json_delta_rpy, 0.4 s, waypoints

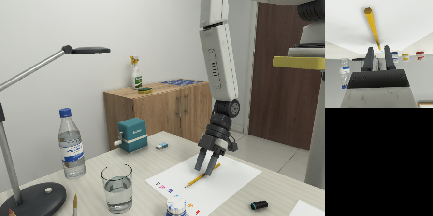R 472 13 24, 52 26 -82, -44 90 0, 25. Camera 719 482 351, -26 -93 -27, -96 28 -4

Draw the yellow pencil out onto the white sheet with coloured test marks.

{"arm": {"position": {"x": -23.3, "y": -11.2, "z": 54.7}, "grip": 0.43}}
